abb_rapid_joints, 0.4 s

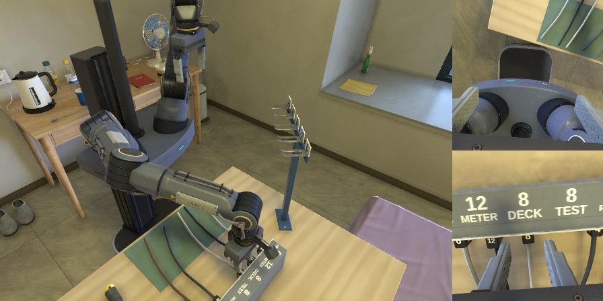R joints 23 70 45 46 -63 80 24, 655 -290 118, 0 0 -100, -20 -98 0, 38. L joints -52 17 1 75 -13 105 52, 309 2 512, 0 0 -100, 0 -100 0, 110. Torso joints 555. Base. Camera 827 -690 858, -39 69 -61, 87 49 0
T_ROB_R: MoveAbsJ [22.5,69.6,44.8,45.6,-63.1,80.4,24.4], vmax, fine, tool0;
T_ROB_R: g_MoveTo 37.6;
T_ROB_L: MoveAbsJ [-52.1,16.7,1.2,74.6,-12.6,104.7,51.8], vmax, fine, tool0;
T_ROB_L: g_MoveTo 110.0;
Set_torso [554.9];
Set_base [0.0,0.0,0.0];

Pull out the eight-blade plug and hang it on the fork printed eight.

T_ROB_R: MoveAbsJ [24.1,75.1,44.2,44.8,-65.6,75.3,24.8], vmax, fine, tool0;
